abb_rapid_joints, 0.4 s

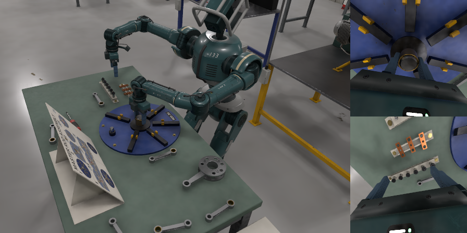R joints 114 79 -108 103 -85 94 -136, 408 -430 142, 0 0 -100, 36 93 0, 110. L joints 78 1 -81 70 75 -94 72, 489 -54 49, 1 0 -100, -9 100 0, 46. Torso joints 406. Base. Camera 1131 926 955, -53 -59 -60, -77 64 4
T_ROB_R: MoveAbsJ [113.8,78.8,-108.1,102.6,-84.6,94.1,-135.8], vmax, fine, tool0;
T_ROB_R: g_MoveTo 110.0;
T_ROB_L: MoveAbsJ [78.1,0.9,-80.8,69.8,75.3,-94.3,72.3], vmax, fine, tool0;
T_ROB_L: g_MoveTo 46.5;
Set_torso [405.8];
Set_base [0.0,0.0,0.0];

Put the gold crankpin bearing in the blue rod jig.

T_ROB_L: MoveAbsJ [77.7,0.9,-81.0,69.6,75.0,-93.9,72.2], vmax, fine, tool0;
T_ROB_L: g_MoveTo 36.5;
